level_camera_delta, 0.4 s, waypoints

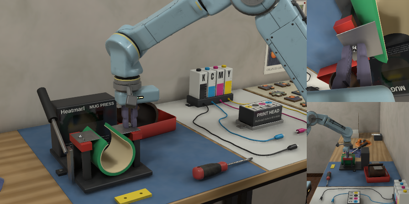R -63 372 980, 0 100 1, -93 0 -37, 10. Camera 497, 0 31 95, 100 0 0

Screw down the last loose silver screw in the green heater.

R501500504499606500490
